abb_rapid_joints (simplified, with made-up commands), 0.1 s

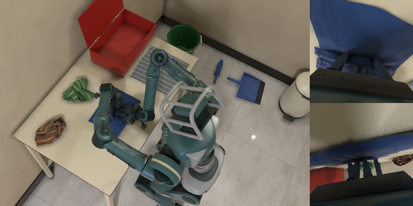R joints 112 7 -122 127 -134 82 -50, 422 -16 34, 76 1 -65, -2 100 -1, 10. L joints 102 5 -111 73 -59 81 60, 452 -15 21, -25 -1 -97, 0 -100 1, 76. Torso joints 263. Base. Camera -59 686 1758, 18 -44 -88, -86 -50 7
T_ROB_R: MoveAbsJ [111.9,6.8,-122.1,127.1,-133.9,82.0,-49.8], v10, fine, tool0;
T_ROB_R: g_MoveTo 10.2;
T_ROB_L: MoveAbsJ [101.8,5.1,-111.0,72.8,-59.2,81.4,60.3], v10, fine, tool0;
T_ROB_L: g_MoveTo 75.7;
Set_torso [262.9];
Set_base [0.0,0.0,0.0];

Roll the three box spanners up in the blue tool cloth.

T_ROB_R: MoveAbsJ [112.0,7.1,-122.2,126.7,-134.0,81.5,-50.3], v30, fine, tool0;
T_ROB_L: MoveAbsJ [101.6,4.9,-111.0,72.2,-59.2,81.6,60.0], v30, fine, tool0;
Set_base [0.1,0.0,0.0];
